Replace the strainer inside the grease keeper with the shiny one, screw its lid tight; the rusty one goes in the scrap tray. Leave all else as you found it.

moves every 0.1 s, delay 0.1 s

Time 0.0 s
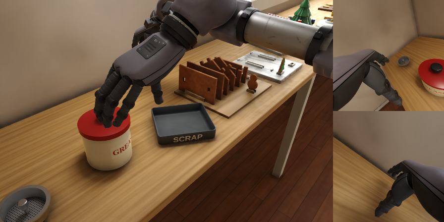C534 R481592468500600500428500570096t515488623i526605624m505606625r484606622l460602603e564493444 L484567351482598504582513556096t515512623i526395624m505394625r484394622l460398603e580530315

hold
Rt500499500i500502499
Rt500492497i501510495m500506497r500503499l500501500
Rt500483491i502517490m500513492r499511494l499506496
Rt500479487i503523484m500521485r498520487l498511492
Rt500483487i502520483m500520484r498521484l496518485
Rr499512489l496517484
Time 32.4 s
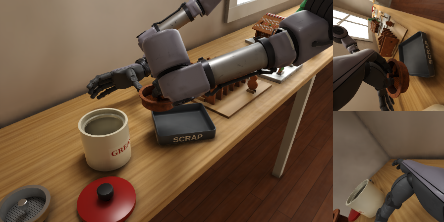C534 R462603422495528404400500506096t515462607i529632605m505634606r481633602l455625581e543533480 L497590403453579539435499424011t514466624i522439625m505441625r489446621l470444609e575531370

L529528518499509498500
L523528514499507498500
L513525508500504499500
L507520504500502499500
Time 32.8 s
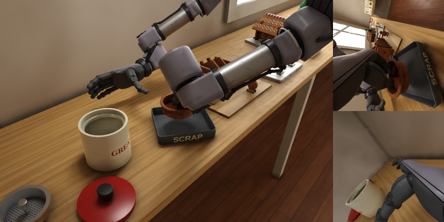C534 R462603422495528404400500506096t515462607i529632605m505634606r481633602l455625581e543533480 L509602410460581543426500433011t514466624i522439625m505441625r489446621l470444609e579529375

L502511501
hold
hold
hold
L500507499
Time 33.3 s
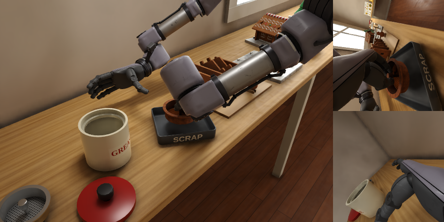C534 R462603422495528404400500506096t515462607i529632605m505634606r481633602l455625581e543533480 L510606411461581544425500434011t514466624i522439625m505441625r489446621l470444609e577529375

L500515499501500499500t503489497m500503500
L500519499
L499519499502500499500
L500516500
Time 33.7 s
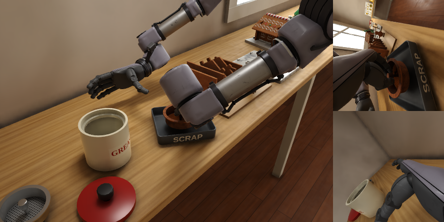C534 R462603422495528404400500506096t515462607i529632605m505634606r481633602l455625581e543533480 L510612410462581545425501433011t515466624i522439625m505441626r489446621l470444609e574531373

L500512499501500499500
L501507500
hold
hold
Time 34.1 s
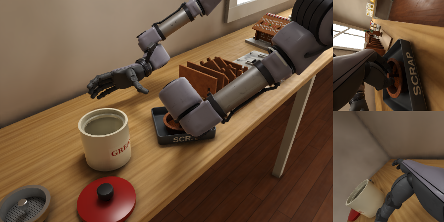C534 R462603422495528404400500506096t515462607i529632605m505634606r481633602l455625581e543533480 L510617410463581546425504434011t516466624i522439625m505442626r489446621l470444609e571532371

hold
Lt501494499i500504499m500502499
Lt500501500i500501500m500501500
Li500499500m500499500r500499500l500499500
L499498500
L499487500t500500499i500499500m500498500r500498500l500498500
L500474500500499500500t500501500i500499500r500498500l500498500
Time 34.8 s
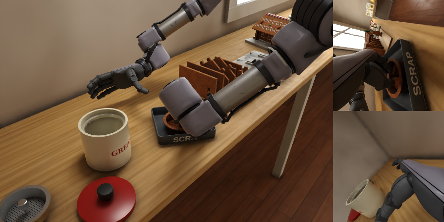C534 R462603422495528404400500506096t515462607i529632605m505634606r481633602l455625581e543533480 L510617410463581546425504434014t515468625i522438625m505441626r489445621l470444609e571532371

L499461499t500505500i500495500m500495500r500494500l499495500
L495455496500498500500t500508500i501492500m500491499r499489500l498489500
L485455488500493500500t500507500i501493500m500491499r499491500
L476461479500488501500r499491500l498493500
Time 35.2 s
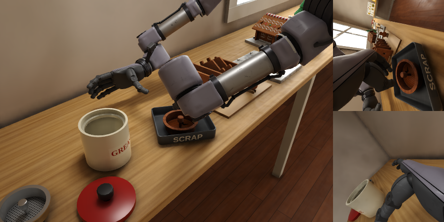C534 R462603422495528404400500506096t515462607i529632605m505634606r481633602l455625581e543533481 L509602409462581545427503432023t515472624i522433625m505435626r488439621l469438610e578529374

L468470471500484502500i500499500l499495500
L463478467500481502500r500496500
L460485466500480502500
L459489466500480502500
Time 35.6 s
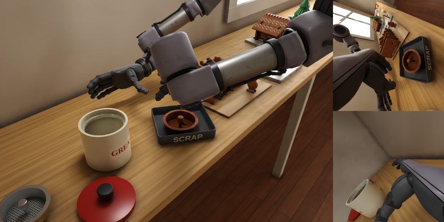C534 R462603422495528404400500506096t515462607i529632605m505634606r481633602l455625581e543533481 L496588398452580535443502418032t515476624i523429625m505429625r487430621l467429610e578531367

L458493465500479502500
L459496465499479503500
L458498464499479503500
L459501465499479503500
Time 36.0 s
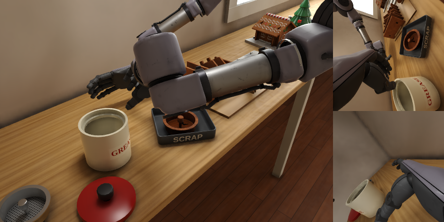C534 R462603422495528404400500506096t515462607i529632605m505634606r481633602l455625581e543533481 L478585382441579519470501404032t515477624i523429625m505429625r487429621l467428610e573533355

L457504464499478503500
L458506465499479502500
L459508465499480502500
L458510465499479503500
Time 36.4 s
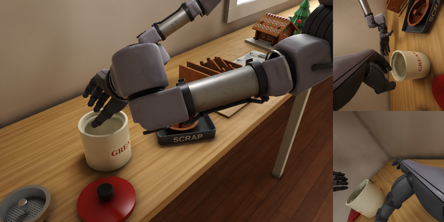C534 R462603422495528404400500506096t515462607i529632605m505634606r481633602l455625581e543533481 L460586367436577500500500400032t515477624i523429625m505429625r487429621l467428610e565535347

L459513466499479503500
L460517467499480502500
L461521468499481502500
L463525470499482502500
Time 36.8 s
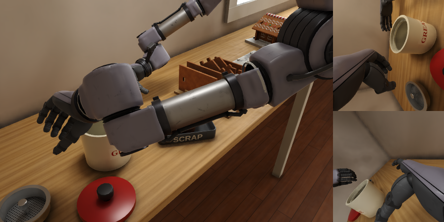C534 R462603422494528404400500506096t515462607i529632605m505634606r481633602l455625581e543533480 L443591351437575480530500404032t515477624i523429625m505429625r487429621l467428610e554535344

L470529476499485501500
L478530482499489501500
L488527490499493501500
L495522496
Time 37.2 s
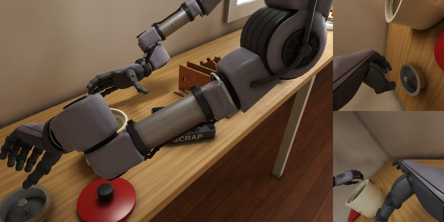C534 R462603422494528404400500506096t515462607i529632605m505634606r481633602l455625581e543533480 L430602340441574467550501413032t515477624i523429625m505429625r487429621l467428610e540535344

L498514499499499500500
hold
hold
hold
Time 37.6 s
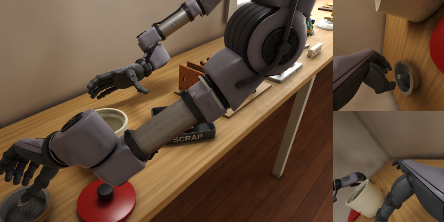C534 R462603422495528404400500506096t515462607i529632605m505634606r481633602l455625581e543533480 L428608338442573465552500415032t515477624i523429625m505429625r487429621l467428610e536535346

hold
hold
L497511499
L494522497t500498500i500502500m500501500r500501500l500501500
L493523497t500495500i500505500m500504500r500505500l501505500
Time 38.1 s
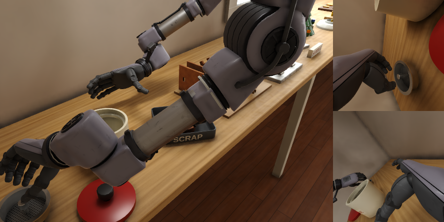C534 R462603422495528404400500506096t515462607i529632605m505634606r481633602l455625581e543533480 L428608338442573465552500415032t515477624i523429625m505429625r487429621l467428610e534535346

L495518497m500504500
L498511498t500496500i500505500m500505500r500505500l501505500
L499505500t500496500i500505500m500505500r500505500l501506500
Lt500496500i500505500m500505500r500505500l501506500
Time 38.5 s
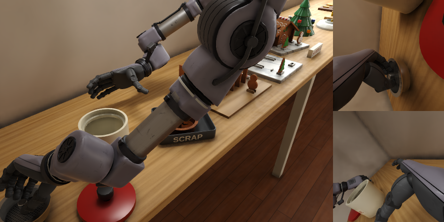C534 R462603422494528404400500506096t515462607i529632605m505634606r481633602l455625581e543533480 L426617337442573465552500415024t515472624i522434625m505433625r487434621l468433610e525532347

L499501500t500496500i499505500m500505500r500505500l501506500
Lt500496500i499505500m500505500r500505500l501506500
Lt500501500i500501500m500505500r500505500l501506500
Lm500505500r500505500l501506500
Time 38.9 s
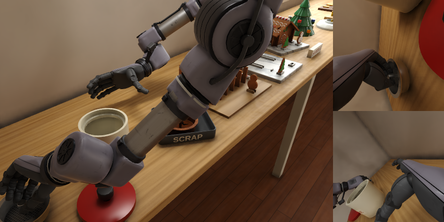C534 R462603422495528404400500506096t515462607i529632605m505634606r481633602l455625581e543533480 L425618337442573465552500415014t515469625i522439626m505440625r488441622l469441610e524532347

Lt500495499i500504499m500500499r500505500l501502500
Lt501488497i499506498
hold
L500499500m500502499
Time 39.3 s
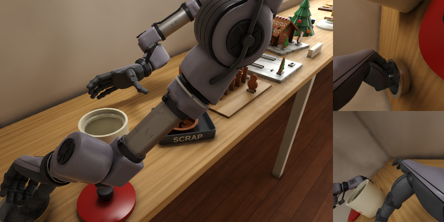C534 R462603422495528404400500506096t515462607i529632605m505634606r481633602l455625581e543533480 L425618337442573465552500415013t515468625i522440626m505441625r489446622l470446610e524532347

L500493500t501491498i499507498
L500485500
L500475500
L501465501500501500500t502491497
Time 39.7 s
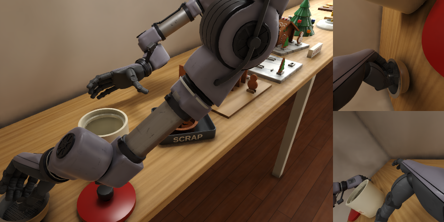C534 R462603422495528404400500506096t515462607i529632605m505634606r481633602l455625581e543533481 L425615337442573465552500415012t514467624i522440626m505441625r489447622l470445610e527533347

L505457505500504500500t502490497i499508498m500503499
L511454512500507499500t502489496
L519457521501513498500t502489497i499509497
L525465528501518498500
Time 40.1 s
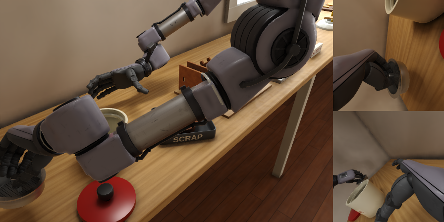C534 R462603422495528404400500505096t515462607i529632605m505634606r481633602l455625581e543533480 L428598340441573467548499412012t515467624i522440626m505441625r489447622l470445610e539535343

L530473535501521498500
L533480538501523498500
L534487539501524497500
L533492539501525497500
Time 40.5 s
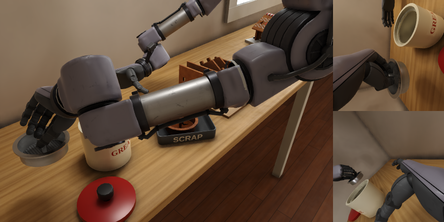C534 R462603422495528404400500505096t515462607i529632605m505634606r481633602l455625581e543533481 L440586354436575484522498402012t515467624i522440626m505441625r489447622l470445610e550536343

L533496541502525497500
L532499539502523497500
L529502535501521497500
L523504529501518498500
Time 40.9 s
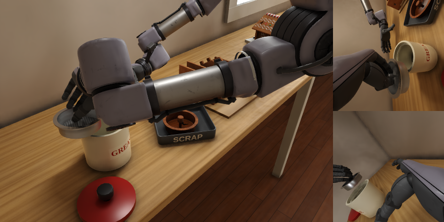C534 R462603422495528404400500506096t515462607i529632605m505634606r481633602l455625581e543533480 L454584371438578506488498401012t515467624i522440626m505441625r489447622l470445610e555536349

L515506520501513499500
L509506512501507499500
L504503505501503499500
hold
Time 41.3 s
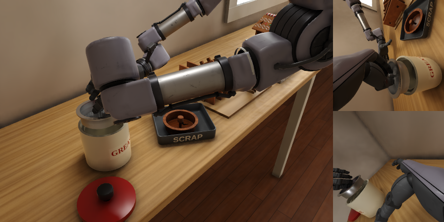C534 R462603422495528404400500506096t515462607i529632605m505634606r481633602l455625581e543533480 L461586380442579518469499405012t515467624i522440626m505441625r489447622l470445610e556536354

L499500500
hold
L500501500
L500508500501500500500
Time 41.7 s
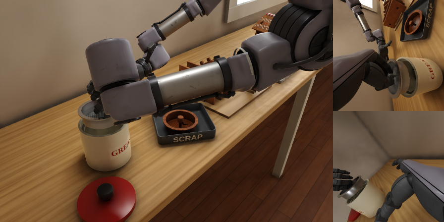C534 R462603422495528404400500506096t515462607i529632605m505634606r481633602l455625581e543533480 L461587381442580519469500405012t515467624i522440626m505441625r489447622l470445610e555536354

L500517500502500500500
L501523500502500501500
L501524499502500501500
L500519499502500501500
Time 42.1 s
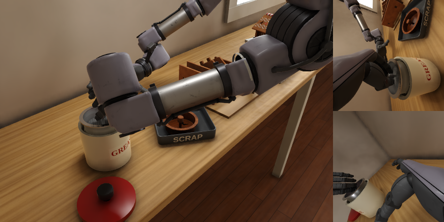C534 R462603422495528404400500506096t515462607i529632605m505634606r481633602l455625581e543533480 L461593381442579521469502405012t515467624i522440626m505441625r489447622l470445610e554536353

L500515499
L500508500
L500503500500500500500
L500500500
